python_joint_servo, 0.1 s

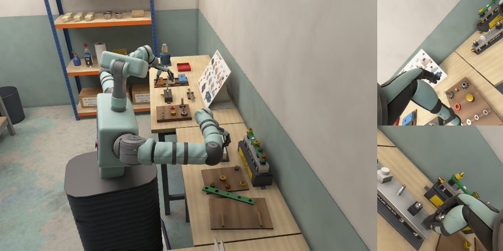R joints 90 40 -72 105 87 -114 133, 539 -47 95, -1 0 -100, 97 -23 -1, 17, tips 12 25 104, 17 54 105, 3 54 105. L joints -26 85 71 127 126 -103 60, 352 423 265, 0 0 -100, -100 0 0, 81, tips 13 10 103, 18 -89 104, 3 -90 105. Torso joints 194. Base. Camera 57 -1152 1002, 22 80 -55, 96 -28 -1
right.servo_j([1.564, 0.697, -1.251, 1.831, 1.521, -1.988, 2.324])
right.gripper.move(0.017)
right.move_thumb(0.012, 0.025, 0.104)
right.move_index(0.017, 0.054, 0.105)
right.move_middle(0.003, 0.054, 0.105)
left.servo_j([-0.462, 1.481, 1.235, 2.209, 2.194, -1.806, 1.046])
left.gripper.move(0.081)
left.move_thumb(0.013, 0.010, 0.103)
left.move_index(0.018, -0.089, 0.104)
left.move_middle(0.003, -0.090, 0.105)
torso.move(0.194)
base.move(0.000, 0.000, 0.000)

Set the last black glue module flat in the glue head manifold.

right.servo_j([1.552, 0.697, -1.250, 1.833, 1.501, -1.972, 2.304])
right.gripper.move(0.002)
right.move_thumb(0.013, 0.045, 0.097)
right.move_index(0.017, 0.042, 0.101)
right.move_middle(0.003, 0.046, 0.102)
